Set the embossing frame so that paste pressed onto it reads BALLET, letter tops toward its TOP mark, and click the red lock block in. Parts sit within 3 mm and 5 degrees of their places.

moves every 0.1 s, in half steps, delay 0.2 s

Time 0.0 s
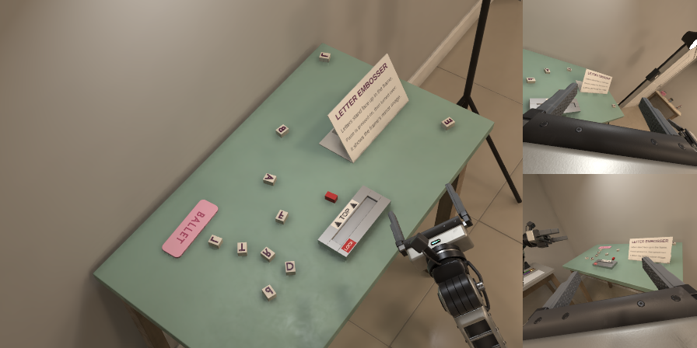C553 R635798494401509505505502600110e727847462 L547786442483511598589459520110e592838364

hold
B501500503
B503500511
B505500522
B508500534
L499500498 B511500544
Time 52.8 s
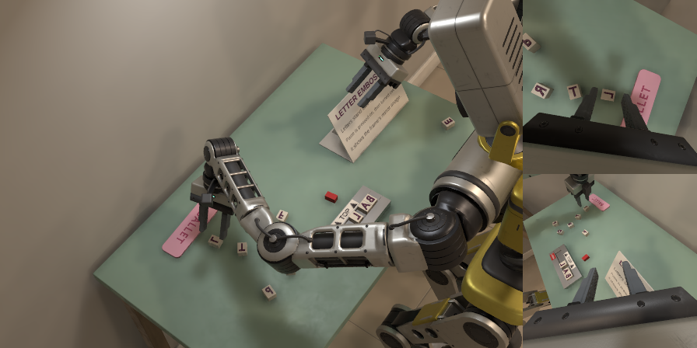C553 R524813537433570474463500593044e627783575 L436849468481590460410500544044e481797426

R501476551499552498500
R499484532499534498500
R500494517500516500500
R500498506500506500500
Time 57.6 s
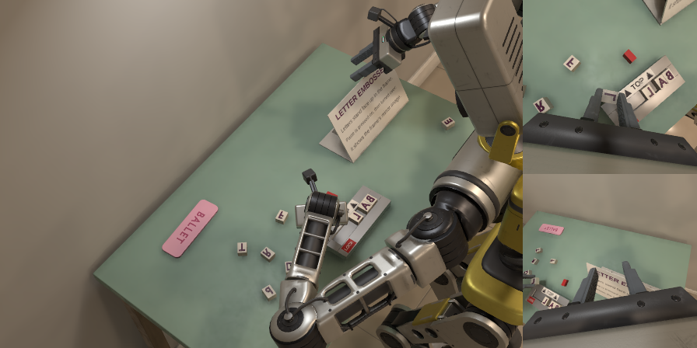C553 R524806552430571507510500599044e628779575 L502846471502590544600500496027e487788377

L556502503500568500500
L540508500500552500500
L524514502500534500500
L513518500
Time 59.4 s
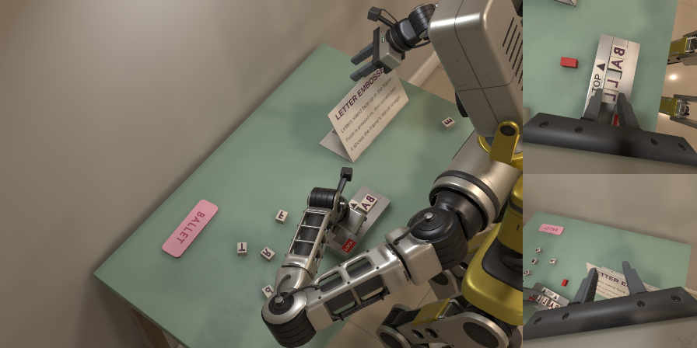C553 R524806552430571507510500599044e628779575 L517852473527590535578500438027e484791386

L505504507
L507502508
L507500508
L507500508
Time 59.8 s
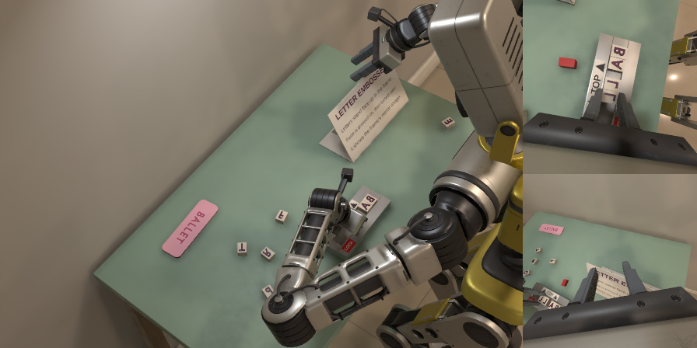C553 R524806552430571507510500599044e628779575 L518854474527590535578500438027e483792387

L507500508
L507500508
L505500507
L501502504
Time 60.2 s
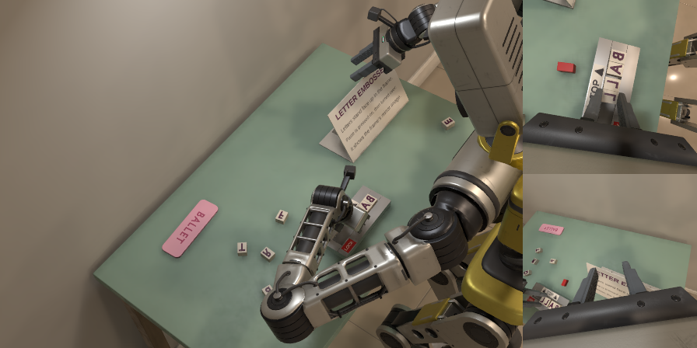C553 R524806552430571507510500599044e628779575 L519854476527590535578500438027e483793389

L501502502
hold
hold
L500502500500500500517
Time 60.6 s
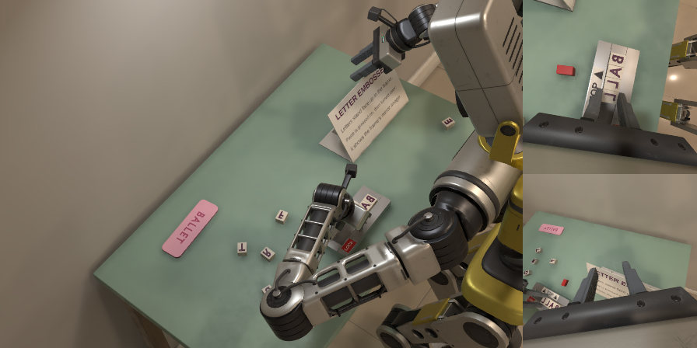C553 R524806552430571507510500599044e628779575 L520854477527590535578500438027e482793390

hold
hold
hold
R502502499 L500498500
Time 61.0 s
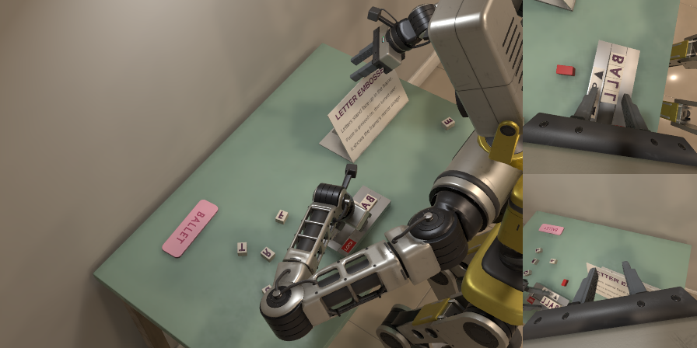C553 R524806552430571507510500599044e628779575 L520854477527590535579500438044e482793390

R510508499501504496500 L500484500
R525516499499510490500 L500468500
R551532499496522482500 L489448493502492499500
R573550497495532474500 L473438484503480497500
R590560497490538467500 L447448470507462495500
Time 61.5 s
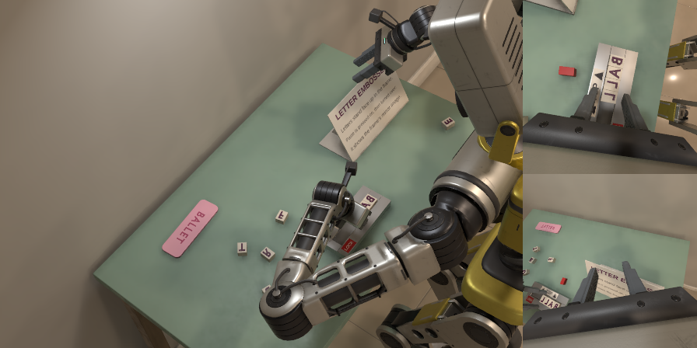C553 R526808551432573509514500599044e629779575 L520850477527590535578500438044e482792390

R597564497488542466500 L421466458511444494500
R601566498485544465500 L405476447513430495500
R600566496482544466500 L395480444516424497500
R599566499480544467500 L392480441516422498500
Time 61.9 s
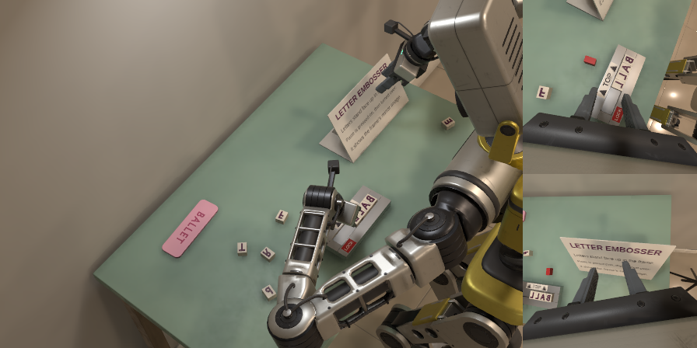C553 R544820551453586519539501592044e633780574 L509840471519587545592500461044e488785375

R599568499476542468500 L392480441517422500500
R601568498475542471500 L392478441517422505500
R599564497474542475500 L392480441515422507500
R583560496476534481500 L397480443513424508500
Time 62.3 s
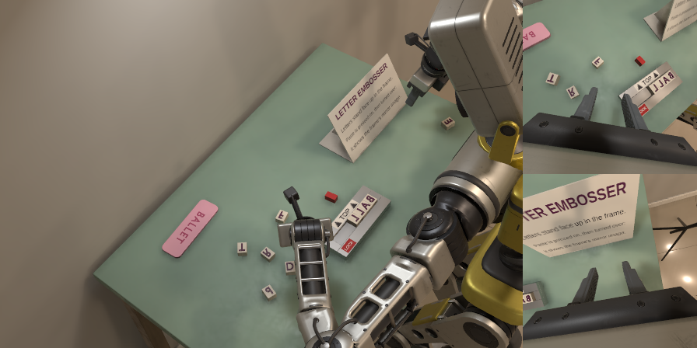C553 R565834551481597516566500575044e641781572 L487835458490581558599500517044e503775357

R564554496482526485500 L407482448513430508500e516502486
R539542497488516491500 L429486462509448507500
R516526497 L453490476506466504500
R504514499 L479496488501484502500
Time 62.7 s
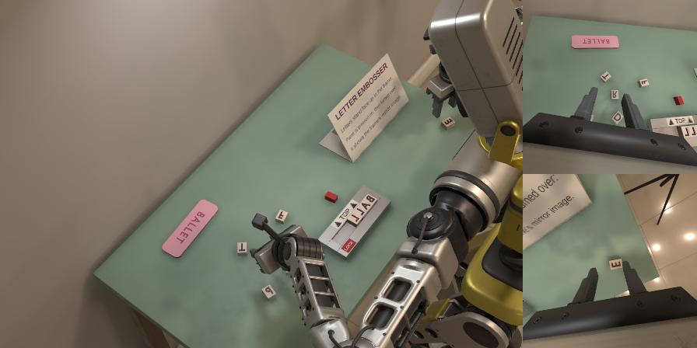C553 R583847550498600502583500555044e653780568 L465831446455573551575500566044e510772351

L492500496501494502500
R500500500
hold
L502500499
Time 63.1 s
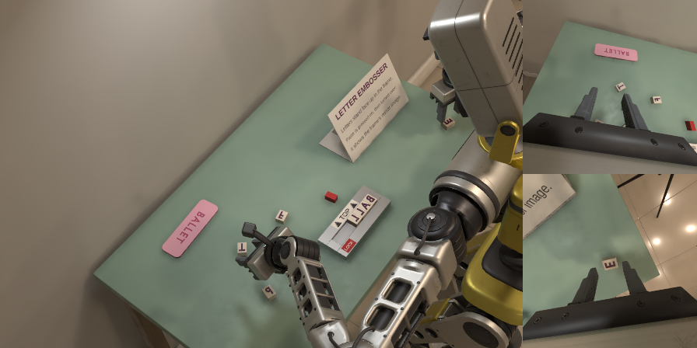C553 R586851549500600500585500553044e654780567 L459830443446571545564500577044e510773351

hold
R500506500
R500516500499498498500
R500526500499496498500
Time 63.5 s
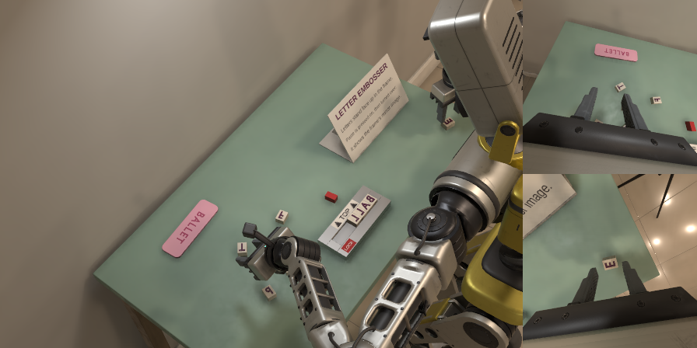C553 R586851549500600500585500553044e654780567 L459830443445570545564500577044e510772351

R500530500500496500500
R500526500
R500518500
R500510500
